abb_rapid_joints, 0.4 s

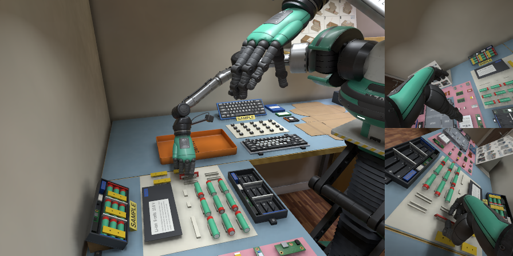R joints 85 57 -102 70 123 -54 -73, 535 -320 25, -3 -10 -99, 32 94 -11, 4, tips 17 33 107, 18 61 108, 6 44 74, -10 40 66, -21 39 59. L joints 97 13 -56 91 53 -110 60, 519 -9 408, 0 0 -100, -100 0 0, 96, tips 15 12 123, 21 -106 124, 4 -106 125, -13 -107 122, -28 -104 102. Torso joints 261. Base. Camera 833 347 531, -39 -82 -41, -90 44 -3
T_ROB_R: MoveAbsJ [84.5,56.6,-101.9,70.3,123.3,-54.2,-73.4], vmax, fine, tool0;
T_ROB_R: g_MoveTo 4.4;
T_ROB_R: Set_thumb [17.3,32.9,106.6];
T_ROB_R: Set_index [18.2,60.9,108.4];
T_ROB_R: Set_middle [6.2,43.9,74.3];
T_ROB_R: Set_ring [-9.8,40.5,65.7];
T_ROB_R: Set_little [-21.4,38.8,59.5];
T_ROB_L: MoveAbsJ [96.8,13.4,-55.9,91.0,52.5,-110.4,59.7], vmax, fine, tool0;
T_ROB_L: g_MoveTo 96.0;
T_ROB_L: Set_thumb [15.0,12.0,123.1];
T_ROB_L: Set_index [21.1,-105.7,124.2];
T_ROB_L: Set_middle [4.0,-106.2,125.3];
T_ROB_L: Set_ring [-12.6,-106.9,121.5];
T_ROB_L: Set_little [-28.1,-104.4,102.2];
Set_torso [260.8];
Set_base [0.0,0.0,0.0];

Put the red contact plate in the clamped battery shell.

T_ROB_R: MoveAbsJ [83.2,55.9,-101.6,69.1,123.6,-53.6,-74.4], vmax, fine, tool0;
T_ROB_R: g_MoveTo 3.8;
T_ROB_R: Set_thumb [17.5,32.7,106.4];
T_ROB_R: Set_index [18.1,60.7,108.3];
T_ROB_R: Set_middle [6.1,44.0,74.5];
T_ROB_R: Set_little [-20.8,39.5,59.1];
Set_base [0.1,-0.1,0.0];
